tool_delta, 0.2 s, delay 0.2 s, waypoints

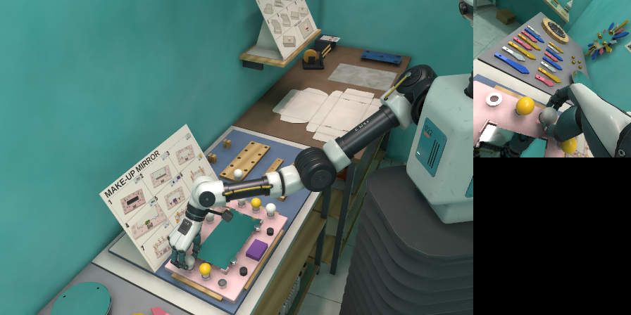R -170 942 761, -1 100 0, -64 0 -77, 28, tips 15 25 125, 24 68 125, 6 69 126, -10 43 56, -22 42 51. Base. Camera 1024, -2 60 80, 100 3 0

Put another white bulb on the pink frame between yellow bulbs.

R500500495500500500510t500495500i500506500m500506500r501499500l501499501 B500500500
